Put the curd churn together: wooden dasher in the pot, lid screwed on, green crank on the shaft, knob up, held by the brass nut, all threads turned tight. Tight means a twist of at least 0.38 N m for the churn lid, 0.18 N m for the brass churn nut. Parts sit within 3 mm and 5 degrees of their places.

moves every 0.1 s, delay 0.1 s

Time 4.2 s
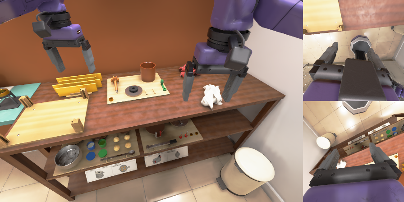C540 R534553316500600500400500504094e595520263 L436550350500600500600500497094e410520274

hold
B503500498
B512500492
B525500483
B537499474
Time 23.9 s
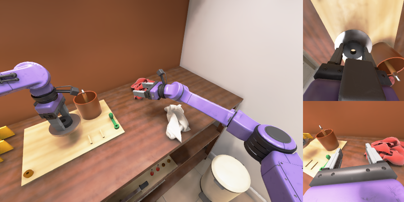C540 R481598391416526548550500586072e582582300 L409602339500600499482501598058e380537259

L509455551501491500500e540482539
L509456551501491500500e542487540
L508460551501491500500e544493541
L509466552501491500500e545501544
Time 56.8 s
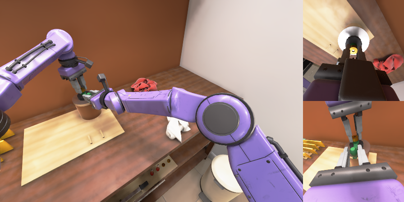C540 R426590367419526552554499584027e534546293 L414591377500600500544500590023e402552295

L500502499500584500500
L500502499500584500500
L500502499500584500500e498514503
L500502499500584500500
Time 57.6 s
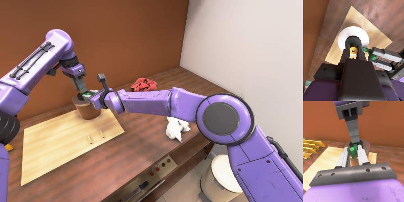C540 R426590367419526552554499584027e534546293 L414591377500600500579500439023e401559297

L499501499500584500500e502515504
L499501499500584501500
L499501500500584501500e502507501
L499501500500584501500
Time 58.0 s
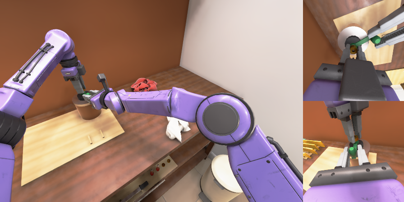C540 R426590367419526552554499584027e534546293 L414591377501600500502500400023e402564298

L499501500500584500500
L499501500500584500500e500499499
L499501500500583500500
L500500500501583500500
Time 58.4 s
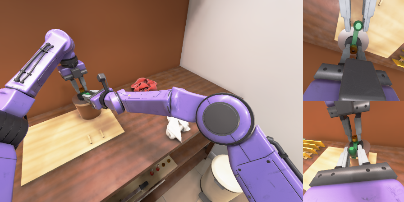C540 R426590367419526552554499584027e534546293 L414591377501600500423500436023e403565299

L500500500501583500500e499499500
L500500500501584500500
L500500500501584500500
L500500500500581500500
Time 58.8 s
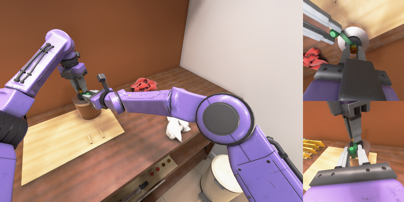C540 R426590367419526552554499584027e535546293 L414591377500600500402500519023e403564299

L500500500500565500500
L500500500500546500513
L500500500500525500500
hold
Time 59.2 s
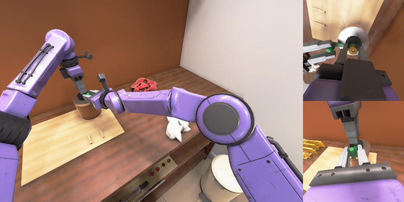C540 R426590367419526552554499584027e535546293 L414591377500600500436500577036e403566299

hold
hold
hold
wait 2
L500499500500476500500
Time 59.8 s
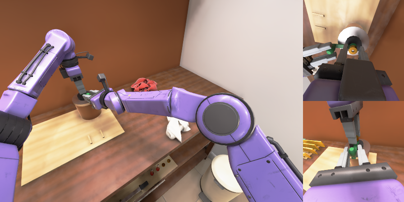C540 R426590367419526552554499584027e535546293 L414591377500600500441500581036e403566300

L500498500500452500500
L500498499500431500500
L500498499500423500500
L500499499500420500500e497488496
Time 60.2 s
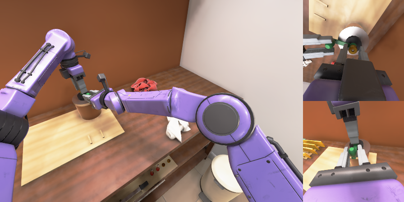C540 R426590367419526552554499584027e535546293 L414591377500600500416500554036e403564299

L500500500500420500500
L500500500500419500500
L501500500500419500500e499489497
L500500500500419500500
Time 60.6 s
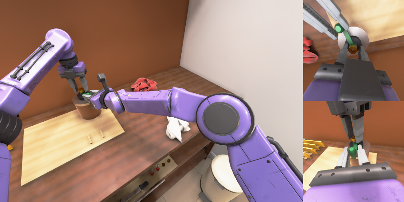C540 R426590367419526552554499584027e535546293 L414591377500600500404500472036e402560297

L500500500500419500500
L500500500500419500500e500489497
L501500500500420500500
L501500500500420500500
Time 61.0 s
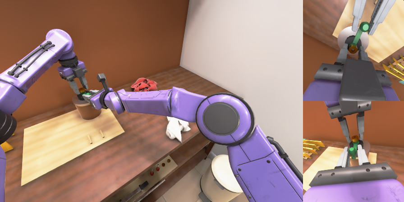C540 R426590367419526552554499584027e535546293 L414591377500600500459500409036e402556296

L500499500500420500500
L500499500500419500500e502489497
L500499499500419500500
L500500499500419499500
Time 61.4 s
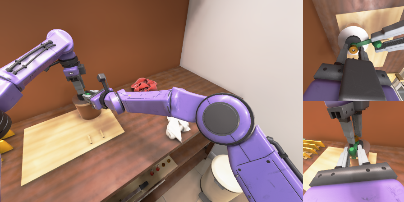C540 R426590367419526552554499584027e535546293 L414591377500600500542500409036e402552295

L500500500500419499500
L500500500500419499500e505489498
L500499500500419500500
L500500500500420500500
